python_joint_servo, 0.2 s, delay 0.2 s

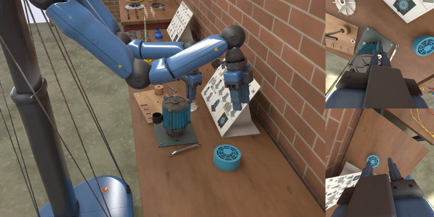R joints 8 36 83 -10 -107 36, 652 -334 366, 17 -19 -97, -74 -67 0, 46. L joints -24 28 68 -1 -95 47, 561 6 201, 1 0 -100, 39 -92 0, 13. Torso joints 829. Base. Camera 284 -1138 906, 11 83 -55, 99 -14 -2
right.servo_j([0.139, 0.628, 1.445, -0.178, -1.868, 0.625])
right.gripper.move(0.046)
left.servo_j([-0.416, 0.487, 1.184, -0.010, -1.661, 0.818])
left.gripper.move(0.013)
torso.move(0.829)
base.move(0.000, 0.000, 0.000)

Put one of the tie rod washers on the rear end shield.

left.servo_j([-0.415, 0.487, 1.147, -0.010, -1.623, 0.818])
left.gripper.move(0.010)
